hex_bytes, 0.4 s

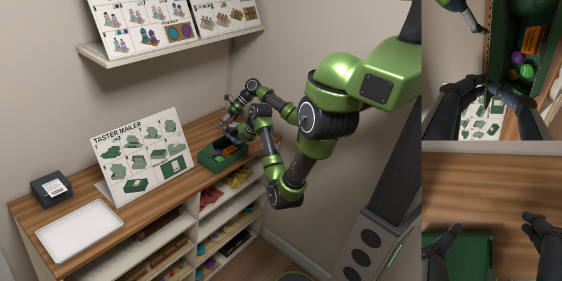R 138 855 1445, -31 90 31, 62 -5 78, 103, tips 0 -61 145, 12 60 147, -12 60 147. L 129 798 1229, -61 55 57, 39 84 -38, 0, tips 0 1 141, 12 -14 145, -12 -13 145. Base. Camera 1845, 4 56 83, 100 -6 0

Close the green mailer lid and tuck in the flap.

7754A99147FE7907FD2E28008008008008008008008008007FB800800800800800FFF800800800800800800800800800800800800
